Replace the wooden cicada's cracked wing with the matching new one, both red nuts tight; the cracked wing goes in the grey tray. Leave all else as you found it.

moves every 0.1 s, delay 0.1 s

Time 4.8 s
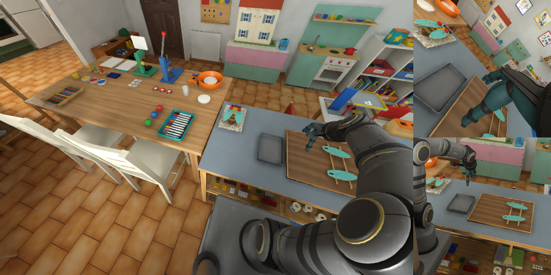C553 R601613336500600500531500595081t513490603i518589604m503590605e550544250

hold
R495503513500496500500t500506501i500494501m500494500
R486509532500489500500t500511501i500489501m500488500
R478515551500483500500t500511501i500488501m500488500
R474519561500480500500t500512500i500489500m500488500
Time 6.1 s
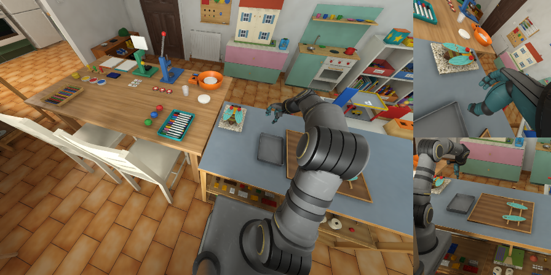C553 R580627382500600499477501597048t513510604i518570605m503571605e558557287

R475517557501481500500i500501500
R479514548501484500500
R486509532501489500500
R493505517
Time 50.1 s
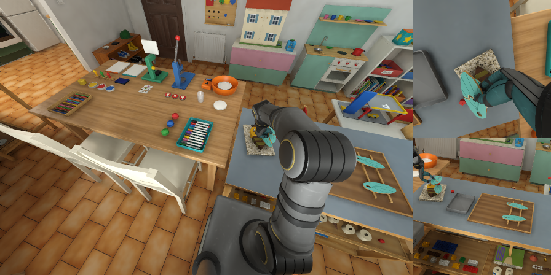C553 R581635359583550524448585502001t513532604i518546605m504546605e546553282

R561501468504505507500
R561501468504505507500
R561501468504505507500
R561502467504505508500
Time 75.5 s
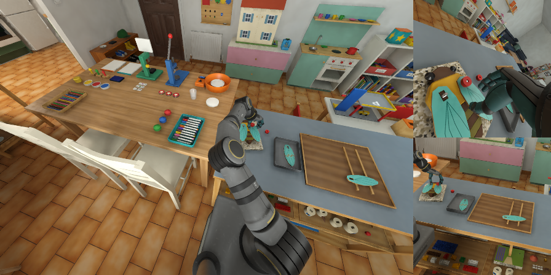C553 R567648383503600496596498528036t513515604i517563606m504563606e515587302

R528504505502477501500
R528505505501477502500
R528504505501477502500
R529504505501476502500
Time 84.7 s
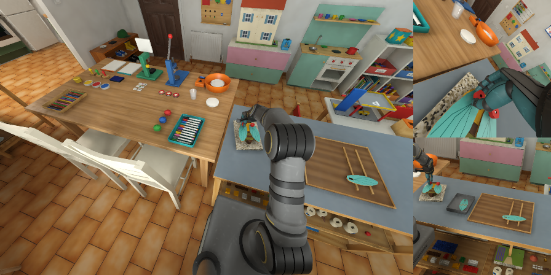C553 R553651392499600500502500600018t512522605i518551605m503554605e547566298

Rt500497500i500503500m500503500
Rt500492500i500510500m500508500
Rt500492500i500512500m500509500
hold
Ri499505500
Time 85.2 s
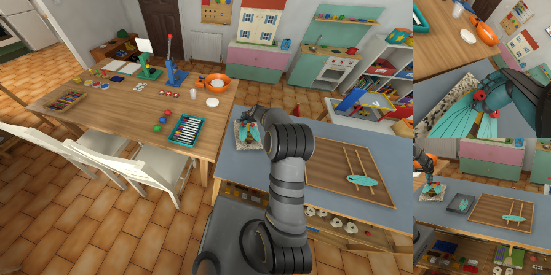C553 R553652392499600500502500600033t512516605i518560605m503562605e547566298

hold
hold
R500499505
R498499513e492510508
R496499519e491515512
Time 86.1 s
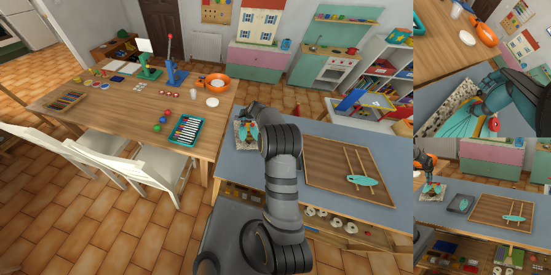C553 R551651398499600500502500600045t514508605i517565605m503566605e544570302

R511499510t497508499
R514500506
R516500501t493505499
R515500495
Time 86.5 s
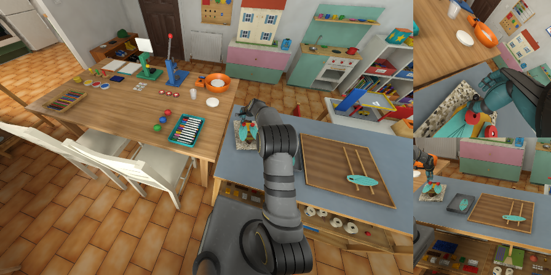C553 R553651402499600500502500600038t518515604i517565605m503566605e545573304

R512501490t493498500
R508501486t494494501
R503501485t496491501
R496501486t498489501
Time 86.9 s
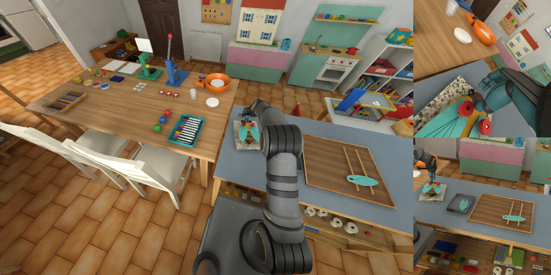C553 R557651400499600500502500600031t510522603i517565605m503566605e547572303

R491500489t501489501
R489500493t503491501
R487499499t506494501
R488500504t508498501
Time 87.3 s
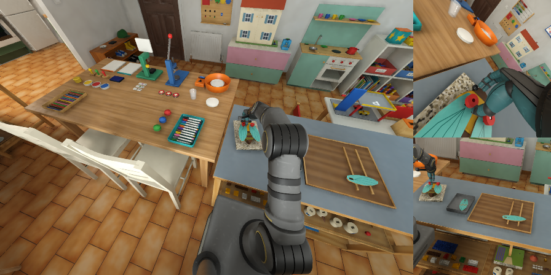C553 R555651396499600500502500600043t505510604i517565605m503566605e547569301

R490500509t508501500
R494500512t507505500
R500500513t505508500
R506500512t503509500
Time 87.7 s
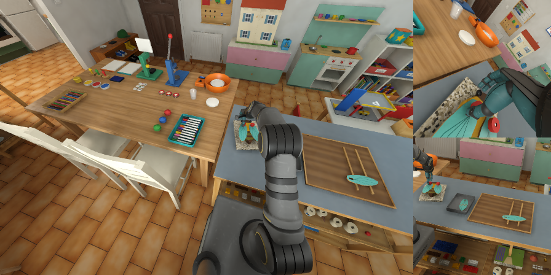C553 R552651398499600500502500600048t514504604i517565605m503566605e545570302

R510500510t500510500
R513500506t497509500
R515500501t495507499
R515500495t493504499
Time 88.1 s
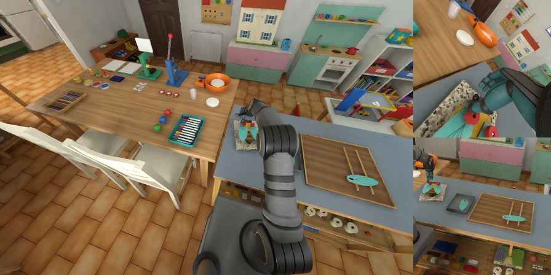C553 R553651402499600500502500600039t520514605i517565605m503566605e545573304

R512500490t492500500
R508501486t492496501
R502501484t493492501
R496501485t496489501
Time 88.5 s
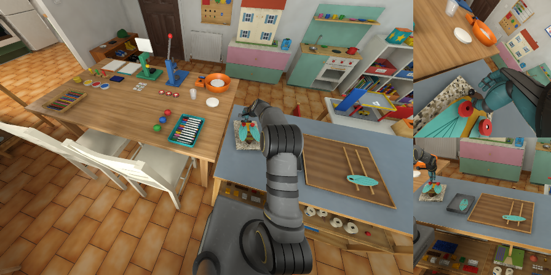C553 R557651400499600500502500600029t513523603i517565605m503566605e547572303

R491501488t500487501
R488501493t503488501
R486500499t506491501
R487500504t508495501
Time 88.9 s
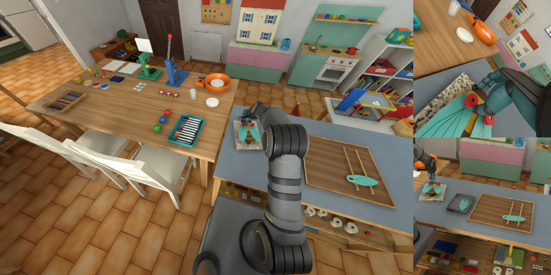C553 R555652396499600500502500600041t505512604i517565605m503566605e547569301

R490500509t509500501
R494500511t508504501
R499500513t506507500
R505500512t503509500
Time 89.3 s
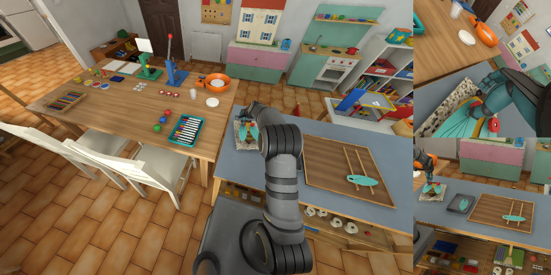C553 R552652398499600500502500600049t513503605i517565605m503566605e545571302

R510500510t500510500
R513500505t497510500
R515500501t495508499
R515500495t493505499
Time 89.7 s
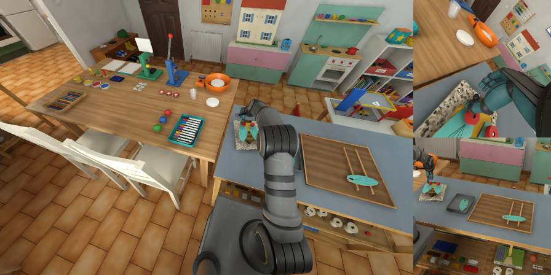C553 R553652402499600500502500600040t520513605i517565605m503566605e546573304

R512501490t491500500
R508501486t491496501
R502501484t493492501
R496501485t496489501
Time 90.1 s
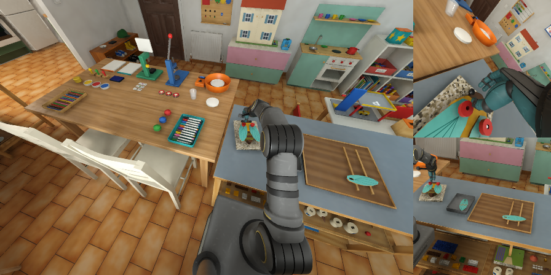C553 R557651400499600500502500600030t513523603i517565605m503566605e547572303

R491501488t500488501
R488501493t503489501
R486500499t505491501
R486500504t508495501
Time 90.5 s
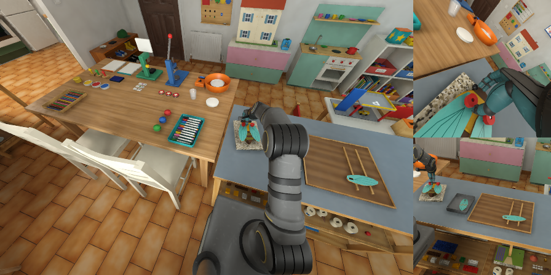C553 R555652396499600500502500600041t505512604i517565605m503566605e547569301

R489500509t509500501
R494500511t508504500
R499500513t506507500
R505500512t503510500
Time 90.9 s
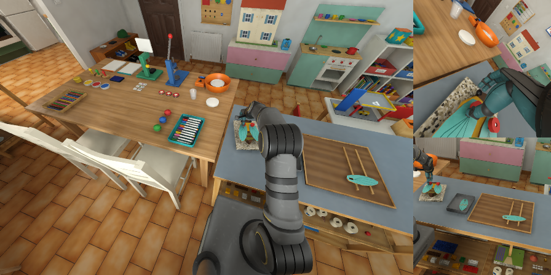C553 R552652398499600500502500600049t513503605i517565605m503566605e545571302

R510500510t500510500
R513500505t497510500
R515500501t495508500
R514501495t493504500
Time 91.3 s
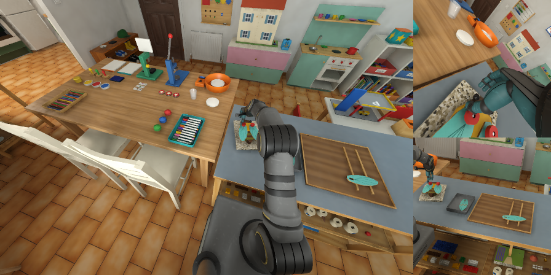C553 R553652402499600500502500600040t520513604i517565605m503566605e546574304

R512501490t492500500
R507501486t492496500
R502501484t493492500
R496501485t495489501
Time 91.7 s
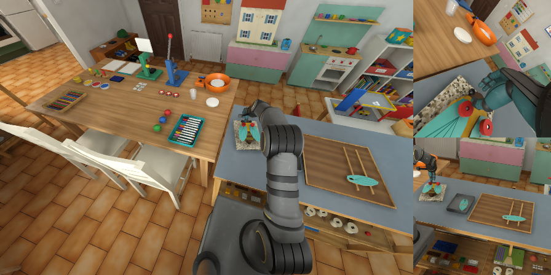C553 R557652400499600500502500600029t513524603i517565605m503566605e548572303

R491501488t499487501
R488501493t502487501
R486500498t505490501
R487500504t508494501
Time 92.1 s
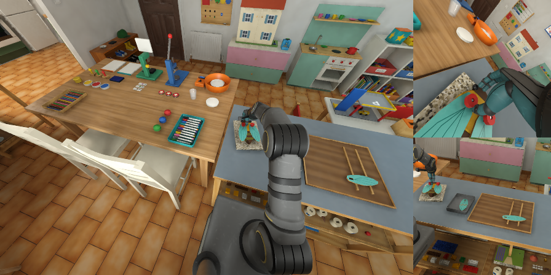C553 R555652396499600500502500600041t505512604i517565605m503566605e547569301

R489500508t509499501
R491500505t508503500
R492500494t506507500
R497500485t504510500
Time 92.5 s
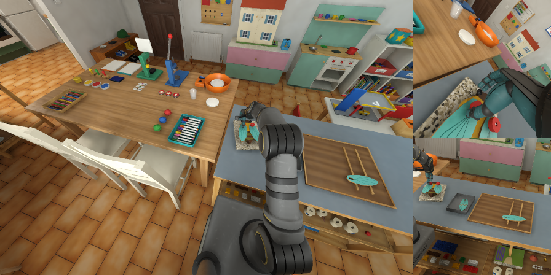C553 R552652398499600500502500600050t512503604i517565605m503566605e545570302

R506500481t500507500
R512499485t498504500
Rt497502500
hold
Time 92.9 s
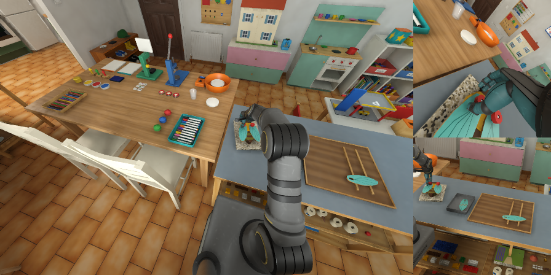C553 R552652393499600500502500600040t515512604i517565605m503566605e546567299

hold
hold
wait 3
R502500499500501500500t500504500i500496500m500496500
R503501498t500505500m500498500
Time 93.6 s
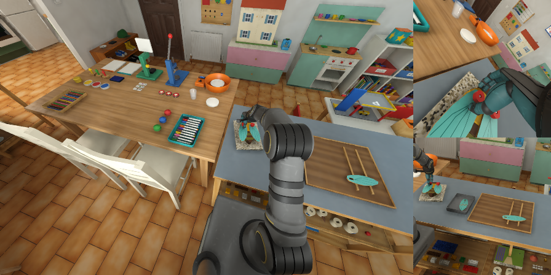C553 R553652392499600500502500600040t513513604i517565605m503565605e547566299

R503501498500501501500t500502500i500498500m500498500
R502500499500501501500t500504500i500495500m500495500
Rt500504500i500495500
Ri500495500m500494500
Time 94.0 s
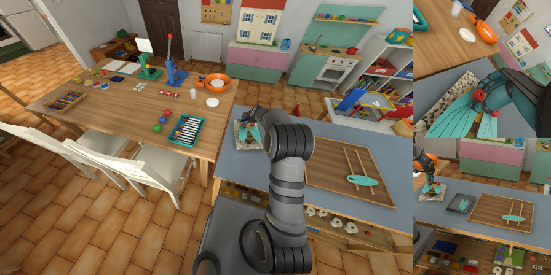C553 R554652392499600500503500600030t513517604i517560605m503561606e547566299

Rt500504500i500495500m500494500
Rt500504500i500495500m500494500
Rt500504500i500495500m500494500
Rt500504500i500494500m500494500
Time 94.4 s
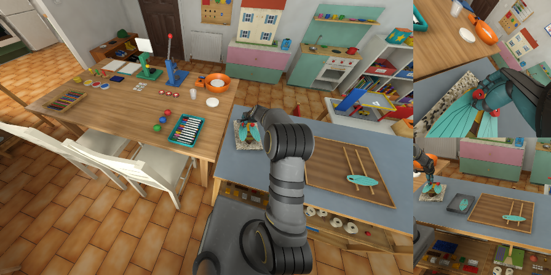C553 R554652392499600500503500600020t513522605i517554606m503554606e547566299

Rt500505499i500496499m500498499
R501500499t501514495i500491496m501496497
Rt502523492i499486494m501493496
R501500499500501500500t502523491i499485494m501492496
R501499499500507499500i499484494m500491496
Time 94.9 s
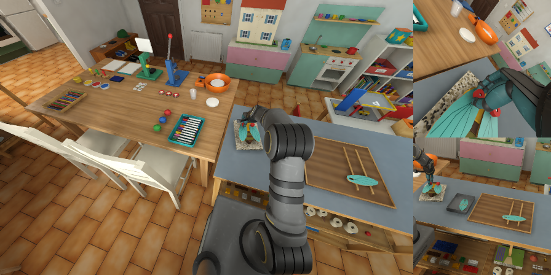C553 R554652392498600500503500600015t514525604i517552605m504553605e547566299

R502500499500514499500
R502500499499524499500
R502500500499531500500t501521492
R502500500499535500500
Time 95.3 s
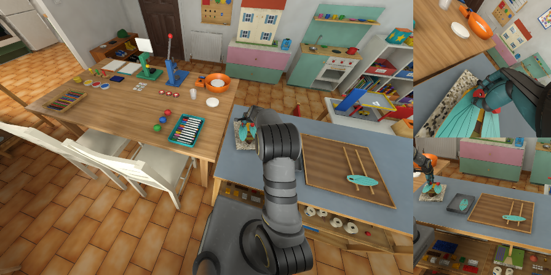C553 R554653392499600500520501598015t514525604i518552605m503553605e541567299

R502499499500537499500
R502499499500538499500e447533502
R502499499500538499500
R502499499500538499500
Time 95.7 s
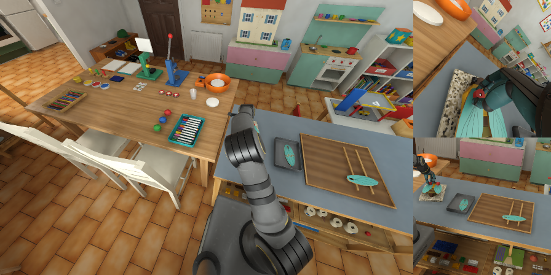C553 R554653392499600500557501582015t512525604i518552605m503553605e524574299

R502499499500538499500
R502499498500538499500
R502499498500538499500t505522492m501490496
R502499498500538499500
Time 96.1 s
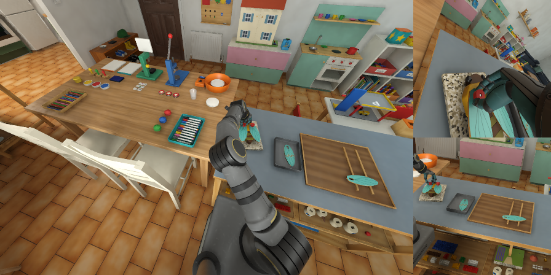C553 R554653392499600500585501552015t509525604i518551605m503553605e515586301

R502499498499536500500
R501499498499526500500t508522492
R501499499500500500500
Rt511522492i498487495
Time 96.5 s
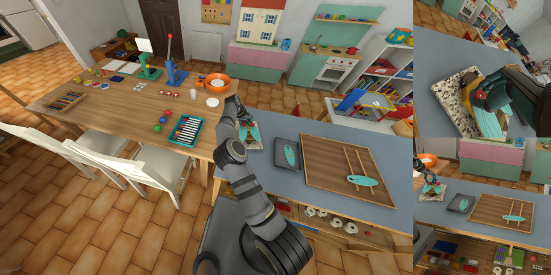C553 R554653392499600500598500519014t508525604i518551605m503553605e518596306

hold
hold
hold
Rt510522492
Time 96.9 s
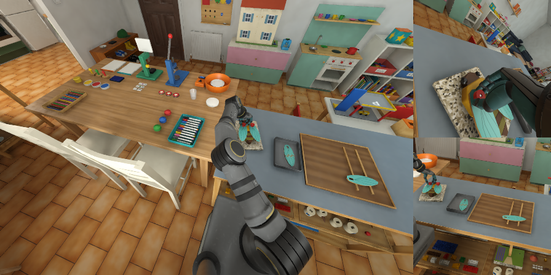C553 R554653393500600501596500529015t510524604i517551605m503553605e517594305

Rt505511497i500494498m500495498
Rt499500500i500501500m500500501
Rt499499500m500501500
Rt500498500i499501500m500502500
Rt501498500i499502500m500502499
Rt501497500i500503500m500503500
Rt502494500i500508500m500506500
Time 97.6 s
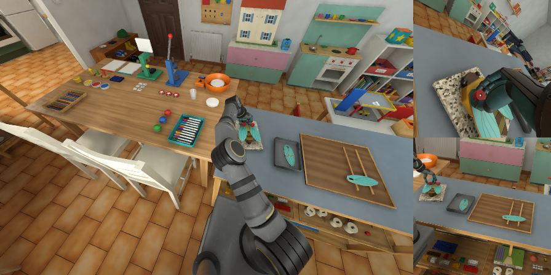C553 R554653392500600501596500529020t509522604i518554606m503556606e517594305

Rt502495500i500509499
Ri500505500
Rt502499500
R501497500500495500500
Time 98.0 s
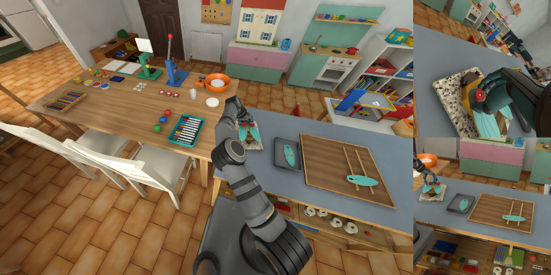C553 R554653392500600501596500528032t511517604i518562605m503561606e517594305

R501493500500487500500
R501489500500480500500m501500500
R501487499500477500500
R502487499500476500500
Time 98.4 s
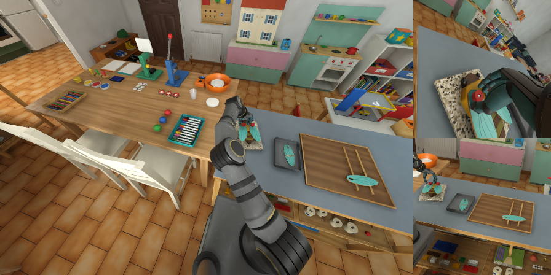C553 R554651393500600501592500539033t513516604i518562605m503562606e516590304

R504488499500475500500
R510491499499475500500
R518494498500475500500
R524497497500475500500
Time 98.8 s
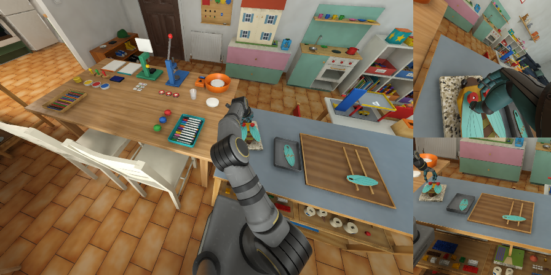C553 R555647392500600500578500563033t513516604i518562605m504562606e516581300

R528498497500475500500
R527500497500475500500
R524502498500475500500
R518505498500475501500
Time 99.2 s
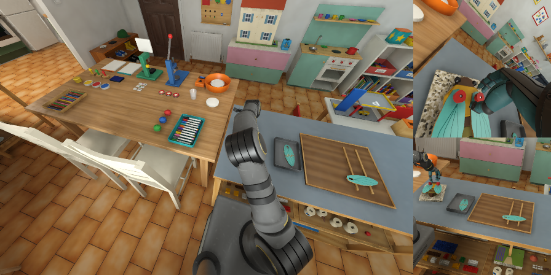C553 R563647392500600499558500582033t513516604i518562605m504562606e526572299

R511507499500475501500
R506509499500475501500
R502511499501475500500
R501510500501477500500
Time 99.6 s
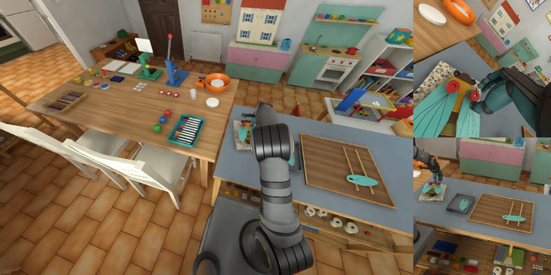C553 R567649391500600499532501595033t513516604i518562605m504562606e540567299

R500508500501481500500
R501504500500487501500
R501502500500493501500
hold
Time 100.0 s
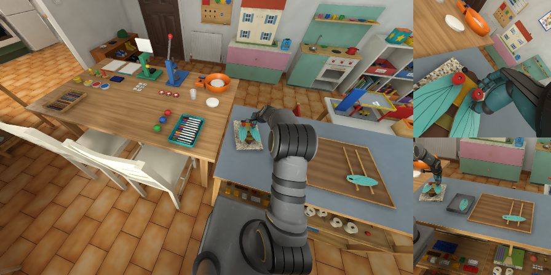C553 R567652391500600500510500599033t513516604i518562605m504562606e550567299

hold
R500500500
hold
Rt500503501i500496500m500496500
Rt500504501i500494500m500494500
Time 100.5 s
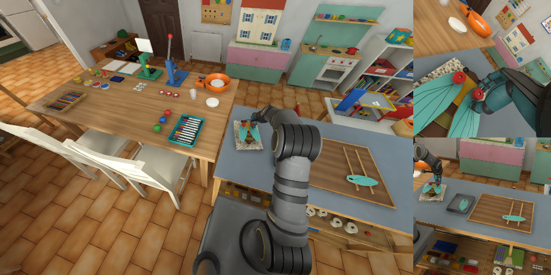C553 R568652391500600500508500600033t513517604i518562605m504562606e552567299

Rt500505500m500494500
Rt500506500i500494500m500494500
Rt500506500i500494500m500494500
Rt500505500i500499500m500494500
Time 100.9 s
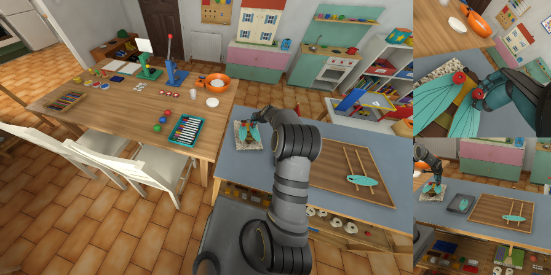C553 R568652391500600500508500600020t513522605i518556606m504554606e552567299

Rt500502499i500497499m500498499
Rt501511496i500491497m500496497
Rt502519493i499486495m500493496
Rt501517494i499487496m500494497
R500499499500502500500m500494498
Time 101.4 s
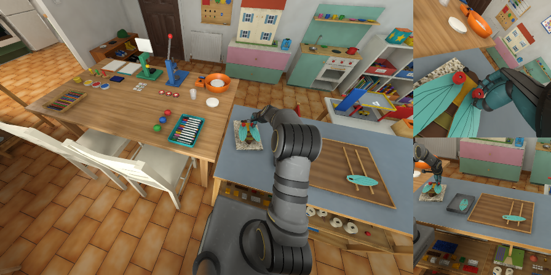C553 R567653391499600500508500600016t513524604i518554605m504553605e552567299

R501500499500508500500t501517495
R501500500500517500500
R501501500500526500500i499487495m500493497
R501501500500533500500t502518494i499486495
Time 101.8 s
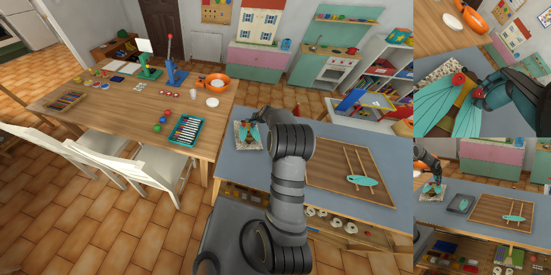C553 R567653391499600500518500598016t513525604i518554605m503553605e549567299

R501500499500537499500t502520493i499485495m501492497
R501500499500538499500t502523491i499484494e440530507
R501499499500538499500m501491496
R501499500500537499500m500491496
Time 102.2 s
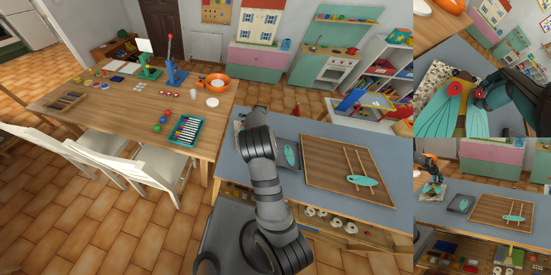C553 R567653391499600500555501583016t512525604i517554605m504553605e532572301

R501499500500530499500
R502499499500522499500
R502499499500516499500
R502499499500514500500t506523491
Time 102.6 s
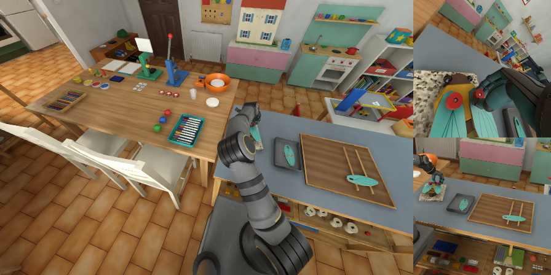C553 R567653391500600500579500562016t510525604i517553605m503553605e521583303

R502499499500513500500
R502499499500515500500
R502499499499522500500
R502499498499528500500
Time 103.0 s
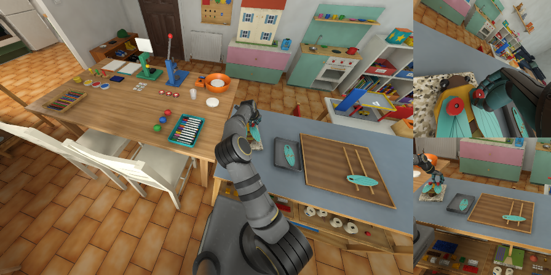C553 R567653392500600500587500549015t510525604i517553605m503552605e519587304

R502499498499526500500
R502499498500521500500
R502499498500516500500
R502499498500514500500
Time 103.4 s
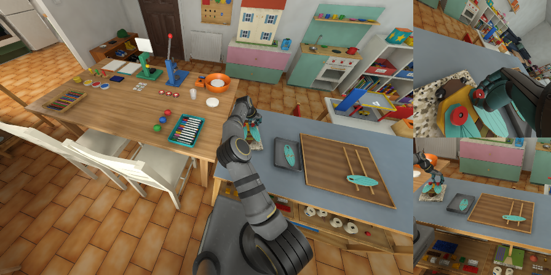C553 R567653392500600500597500523015t509525604i518553605m503553605e521594307

R501499499500497500500t508523491
hold
hold
hold
